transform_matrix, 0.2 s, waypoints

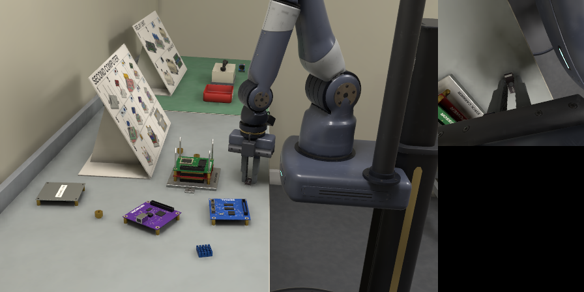R 258 96 16, 0 0 -100, -98 22 0, 14. Base. Camera 263 1322 605, 6 -92 -38, -100 -8 4
matrix: -0.216 -0.976 -0.002 0.258 -0.976 0.216 -0.001 0.096 0.001 0.002 -1.000 0.016; gripper: 0.014
base: 0.000 0.000 0.000

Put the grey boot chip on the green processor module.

matrix: -0.242 -0.970 -0.002 0.260 -0.970 0.242 -0.001 0.097 0.002 0.002 -1.000 0.031; gripper: 0.007
